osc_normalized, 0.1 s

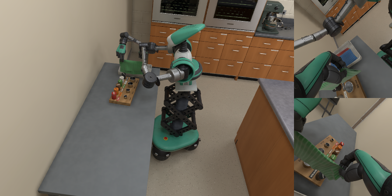R 572 -7 222, 6 7 -100, 1 100 8, 0, tips 16 42 122, 23 55 125, 6 53 124, -10 43 56, -22 42 51. L 376 -2 225, 5 8 -100, 0 100 8, 0, tips 16 -43 122, 23 -57 124, 5 -55 124, -10 -43 56, -22 -42 51. Base. Camera 250 1709 1190, 3 -78 -62, -99 -9 7

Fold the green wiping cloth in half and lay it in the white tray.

[-0.002, -0.052, 0.001, 0.006, 0.000, 0.000, 1.00, 0.000, 0.000, 0.000, 0.000, 0.000, 0.000, 0.000, 0.000, 0.000, 0.000, 0.000, 0.000, 0.000, 0.000, 0.000, 0.000, -0.055, -0.002, 0.012, 0.004, -0.001, 1.00, 0.000, 0.000, 0.000, 0.000, 0.000, 0.000, 0.000, 0.000, 0.000, 0.000, 0.000, 0.000, 0.000, 0.000, 0.000, 0.000, 0.000, 0.000]
